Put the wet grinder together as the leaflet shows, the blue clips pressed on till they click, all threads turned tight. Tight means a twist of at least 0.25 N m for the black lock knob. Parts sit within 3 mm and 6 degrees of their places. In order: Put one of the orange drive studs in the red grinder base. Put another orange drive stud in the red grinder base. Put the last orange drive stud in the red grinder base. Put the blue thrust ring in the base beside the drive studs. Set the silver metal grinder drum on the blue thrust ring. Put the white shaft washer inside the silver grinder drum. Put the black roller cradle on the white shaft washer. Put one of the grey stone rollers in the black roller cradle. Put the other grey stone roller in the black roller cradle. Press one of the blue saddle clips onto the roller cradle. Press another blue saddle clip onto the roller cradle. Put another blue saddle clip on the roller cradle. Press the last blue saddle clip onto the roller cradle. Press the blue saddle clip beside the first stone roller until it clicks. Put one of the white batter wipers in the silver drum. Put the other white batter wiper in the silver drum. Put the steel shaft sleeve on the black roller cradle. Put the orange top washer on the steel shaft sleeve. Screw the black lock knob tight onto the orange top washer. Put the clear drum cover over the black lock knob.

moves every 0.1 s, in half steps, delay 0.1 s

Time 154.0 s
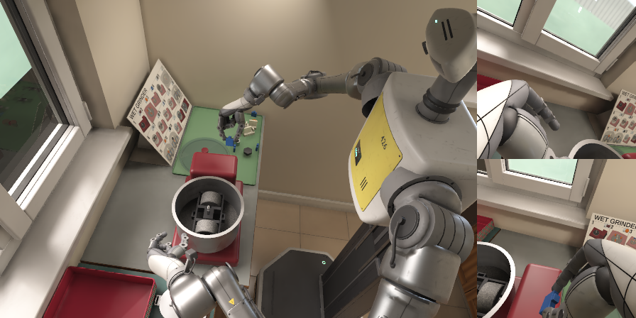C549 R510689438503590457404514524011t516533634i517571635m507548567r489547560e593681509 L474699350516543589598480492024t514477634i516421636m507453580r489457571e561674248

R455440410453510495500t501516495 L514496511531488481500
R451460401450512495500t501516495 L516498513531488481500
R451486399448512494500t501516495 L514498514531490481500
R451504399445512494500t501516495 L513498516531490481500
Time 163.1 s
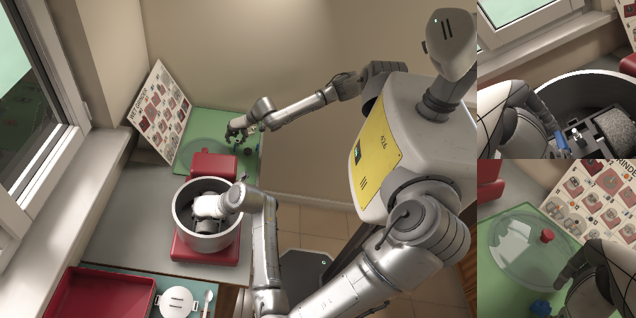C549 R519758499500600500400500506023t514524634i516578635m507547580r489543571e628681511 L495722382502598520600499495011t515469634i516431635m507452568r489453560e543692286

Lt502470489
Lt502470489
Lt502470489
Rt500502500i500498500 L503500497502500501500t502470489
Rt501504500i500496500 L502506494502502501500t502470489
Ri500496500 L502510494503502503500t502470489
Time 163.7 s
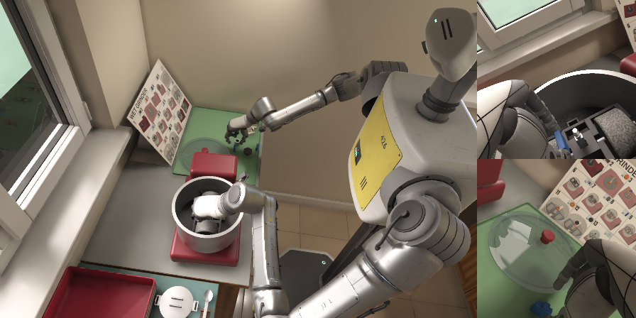C549 R519758499500600500400500506022t514524634i516578635m507547580r489543571e628681511 L495722382502598520600499495011t515469634i516431635m507452568r489453560e543692286

Rt501503500i500496500 L503514497t502470488
R501504498t501503500i500496500 L503514497t502470488
R500520500500502500500i500496500 L503512500t502470489
R500534500500504500500t501503500i500496500 L501510498t502470489
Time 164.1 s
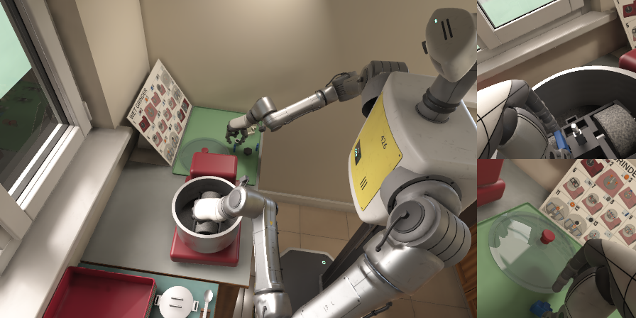C549 R519758499500600500400500506015t515528634i517573635m507547580r489543571e627681511 L495725381501598521600500494011t515469634i516431635m507452568r489453560e545693285

R501538498 L501506498t502470489
R501530498t500503500i500496499 Lt502470489
Rt500498501i499500500 Lt502470489
Rt500501500i499500500 Lt502470489
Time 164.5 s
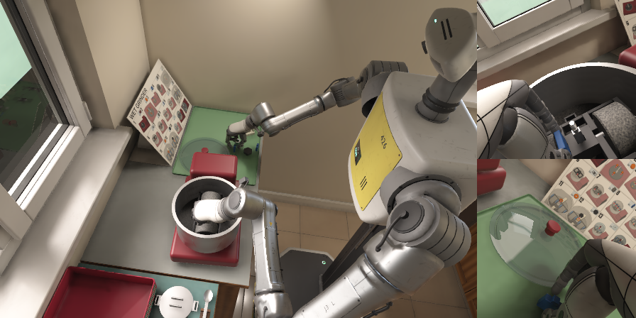C549 R519766499500600500400500507010t515531634i517569635m507547580r489543571e627686507 L495726381501598521600500494011t515469634i516431635m507452568r489453560e546693285

R503498497t500506499i500494499m500500499r500500499 Lt502470489
Rt500501500i500501500m500501500r499500500 Lt502470489
Ri500501500m500500501r500500501 L501500498t502470489
Rm500500501r500500501 Lt502470489
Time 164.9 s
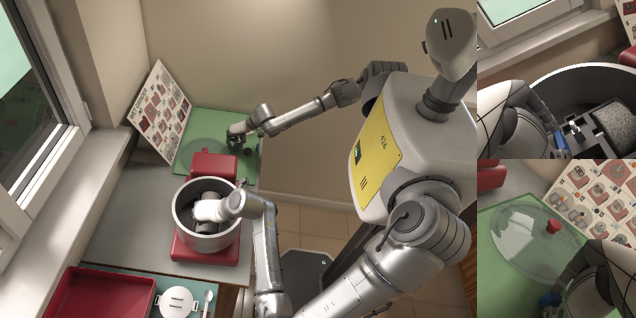C549 R519767499500600500400500507006t516534634i517566635m507547579r489543571e627686507 L495726381501598521600500494011t515469634i516431635m507452568r489453560e546693285

Lt502470488
L503504497t502470488e494496498
L503510497t501470489e497498497
L503516497t501471489
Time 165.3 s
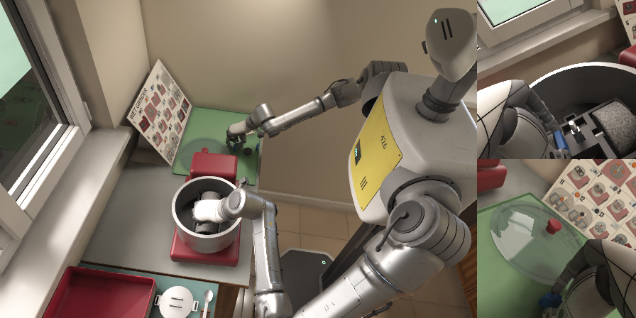C549 R519767499500600500400500507010t515532634i517568635m507547580r489543571e627686507 L495727381501598522600500494011t515469634i516431635m507452568r489453560e545693285

L503522497t501471489
L503522497t501471489
Lt503471489
L501512498t503471489
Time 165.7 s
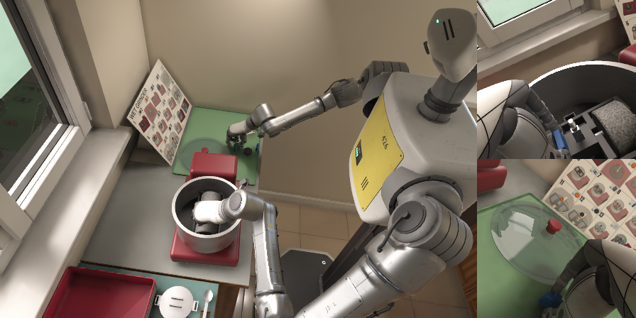C549 R520766499500600500400500507010t515532634i517568635m507547580r489543571e627686507 L495727381500598522600501494011t515468633i516431635m507452568r489453560e546693284

L503500497t503471489
L503494497t503471489
L504492498500498500500t503471489
L504492498499496502500t503470489
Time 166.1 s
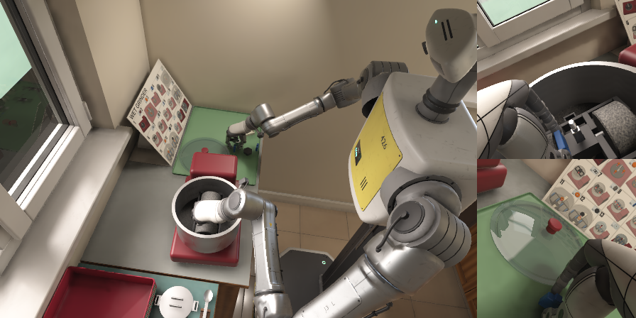C549 R519767499500600500400500507010t515532634i517568635m507547580r489543571e626686507 L495727381501598522600500494011t515469634i516431635m507452568r489453560e545693285

Lt503470489
L504494498500500500500t503470489
Lt503470489
Lt503470489
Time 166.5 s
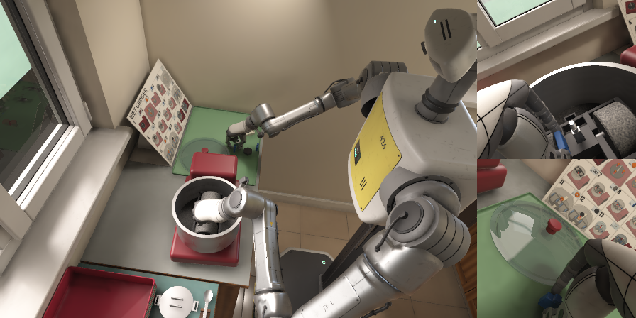C549 R519766499500600500400500507010t515532634i517568635m507547580r489543571e627686507 L495726381501598521600500495011t515469634i516431635m507452568r489453560e545693285

Lt503470489
Rt501504500i500498500 Lt501484496i502516495
Rt501505500i500497500 Lt500501500i500501500
Rt501505500i500497500 Li500499500
Rt501504500i500496500
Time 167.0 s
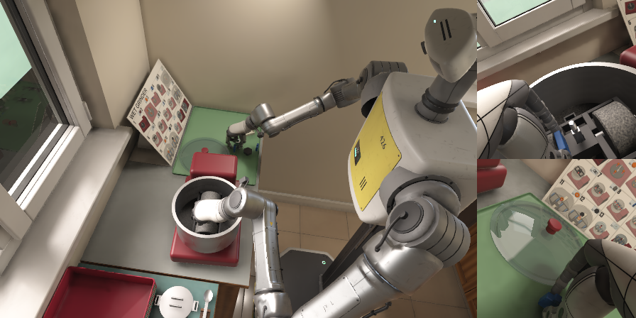C549 R519767499500600500400500507006t516535634i517567635m507547580r489543571e627686507 L495726381501598521600500495013t515470634i516430636m507452568r489453560e545693285

Rt500504500i500496500 Lt500500499i500500499
Rt501504500i501496500 Lt500501500
Rt501504500i501496500 L500490497t499505500i500496500m500500501r500500501
R501496498t500503499i500497499 L501476496t499507500i501492500m500501506r500502505
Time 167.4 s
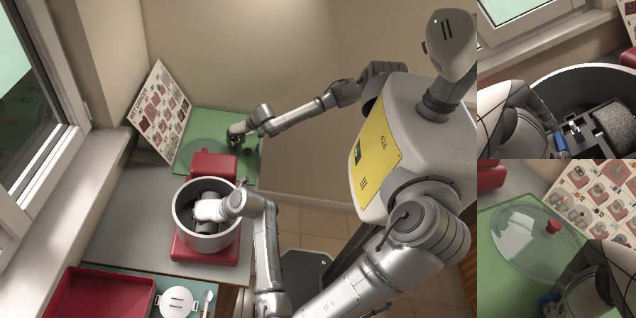C549 R519766499500600500400500507000t517539634i517563635m507547580r489543571e627686507 L495726382501598521600500495015t515471633i516428635m507452568r489453560e545693285

R501482498t501509497i501491497m500500497r500500497 L501462496t499506500r500501505
R501458498t501515494i502485494 L497452495503500500500i500496500m499500507r500501506e481482495
R499432492497504497500t502516494i503485494m500500496r500500497 L490446490511500499500m499500506r500501505e487478482
R494408482489510491500t501516494i503484494m500500497r500500497 L485444483522500498500m500500505r500502505
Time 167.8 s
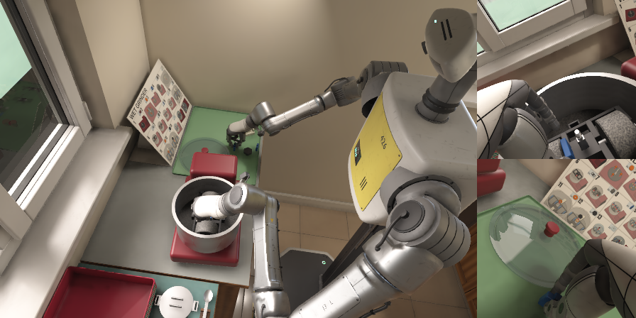C549 R519763499500600500400500507000t517541634i517562635m507547578r489543569e627684509 L495719381501598522600500495025t514478634i517420635m507453574r489455566e543691285

R486396466481518485500t501516494m500500497r500500497e465450544 L482450481531502497500
R479398450472526477500t501516495m500500497r500500497 L482460481535502498500i500501500m500500502
R472406436467532471500t501516495m500500497r500501497 L484466482537502499500r500500501
R471414428465532470500t501516495m500500497r500501497 L485470483535500498500
